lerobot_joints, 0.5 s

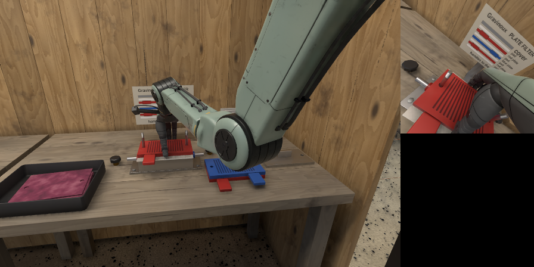R joints 37 17 85 -16 -69 27, 551 -398 903, -2 0 -100, 47 -88 -1, 115, tips 19 -13 147, 27 121 149, 5 122 150, -16 122 145. Torso joints 763. Base. Camera 158 280 1261, 32 -87 -37, -94 -35 0
{"j1.pos": 36.8, "j2.pos": 17.3, "j3.pos": 84.6, "j4.pos": -16.4, "j5.pos": -69.2, "j6.pos": 26.5, "grip.pos": 100, "thumb_x.pos": 19.3, "thumb_y.pos": -12.9, "thumb_z.pos": 147.5, "index_x.pos": 27.4, "index_y.pos": 121.3, "index_z.pos": 149.5, "middle_x.pos": 5.3, "middle_y.pos": 121.7, "middle_z.pos": 149.6, "ring_x.pos": -16.1, "ring_y.pos": 121.8, "ring_z.pos": 145.2, "t1.pos": 763.4, "forward.pos": 0.0, "left.pos": 0.0, "turn_left.pos": 0.0}

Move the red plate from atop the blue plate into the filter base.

{"j1.pos": 36.8, "j2.pos": 17.3, "j3.pos": 84.1, "j4.pos": -16.3, "j5.pos": -68.7, "j6.pos": 26.7, "grip.pos": 100, "thumb_x.pos": 19.8, "thumb_y.pos": -14.0, "thumb_z.pos": 147.3, "index_x.pos": 27.4, "index_y.pos": 123.3, "index_z.pos": 149.4, "middle_x.pos": 5.4, "middle_y.pos": 123.7, "middle_z.pos": 149.6, "ring_x.pos": -16.1, "ring_y.pos": 122.7, "ring_z.pos": 145.2, "t1.pos": 763.4, "forward.pos": 0.0, "left.pos": 0.0, "turn_left.pos": 0.0}
